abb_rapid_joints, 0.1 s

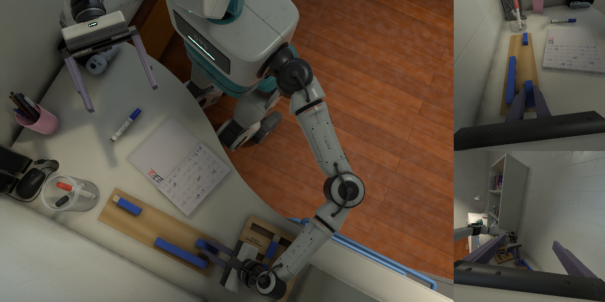R joints 67 21 -18 129 -106 74 16, 396 22 433, 39 92 -9, 92 -39 7, 128. L joints 77 70 -84 68 -47 73 -83, 529 384 36, 23 -67 -71, -94 -33 0, 21. Torso joints 212. Base. Camera 429 350 1104, -14 -12 -98, -69 72 1
T_ROB_R: MoveAbsJ [66.7,21.0,-17.9,129.0,-106.3,74.5,16.3], vmax, fine, tool0;
T_ROB_R: g_MoveTo 128.0;
T_ROB_L: MoveAbsJ [76.7,69.8,-83.8,67.8,-46.8,72.6,-83.1], vmax, fine, tool0;
T_ROB_L: g_MoveTo 20.6;
Set_torso [211.9];
Set_base [0.0,0.0,0.0];

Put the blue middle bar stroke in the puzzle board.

T_ROB_L: MoveAbsJ [77.0,69.9,-83.7,68.0,-47.0,72.9,-82.7], vmax, fine, tool0;
T_ROB_L: g_MoveTo 0.0;
Set_base [-0.3,0.0,0.0];
